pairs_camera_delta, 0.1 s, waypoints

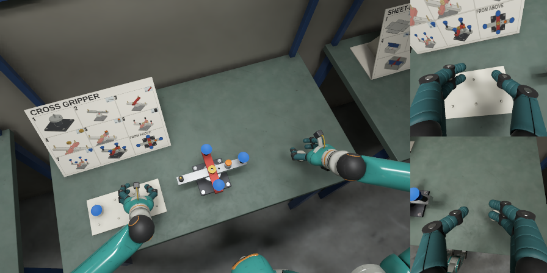R 324 36 1016, -27 -19 94, 91 -38 18, 36, tips 0 -27 146, 12 26 146, -12 26 147. L -231 177 1020, -25 -30 92, 97 -6 25, 47, tips 0 33 146, 12 -31 147, -12 -32 147. Base. Camera 1108, 1 -41 -91

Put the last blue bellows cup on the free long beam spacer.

R: position x=-1 y=+0 z=+0 rotation rx=-0.3 ry=-0.1 rz=+0.5 grip=+1 thumb thumb_x=+0 thumb_y=+0 thumb_z=+0 index index_x=+0 index_y=+1 index_z=+0 middle middle_x=+0 middle_y=+0 middle_z=+0 | L: position x=-49 y=+28 z=-1 rotation rx=-0.6 ry=-2.9 rz=-5.8 grip=+1 thumb thumb_x=+0 thumb_y=+0 thumb_z=+0 index index_x=+0 index_y=+1 index_z=+0 middle middle_x=+0 middle_y=+0 middle_z=+0 | base forward=+0 left=+0 turn_left=+0.0
